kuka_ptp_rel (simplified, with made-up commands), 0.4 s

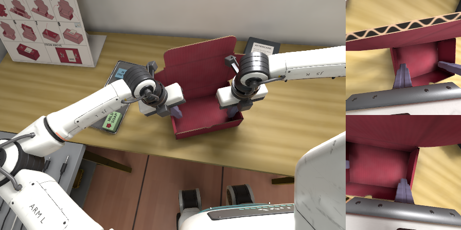R joints 106 18 -110 100 -77 75 70, 426 -48 35, 1 -2 -100, 13 -99 2, 0. L joints 94 50 -96 111 -82 69 -114, 439 139 45, 5 -31 -95, 11 -94 31, 0. Torso joints 271. Base. Camera 185 133 643, 39 4 -92, -8 -99 -8

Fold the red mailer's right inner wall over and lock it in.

R: PTP_REL {A1 0.20, A2 1.88, A3 4.56, A4 0.12, A5 3.24, A6 -1.46, A7 -1.44}
R: GRIP(5.0)
L: PTP_REL {A1 -0.07, A2 0.47, A3 -0.01, A4 0.15, A5 0.05, A6 -0.05, A7 -0.35}
L: GRIP(0.3)
SET_base({forward 0.0, left -0.6, turn_left -0.10})
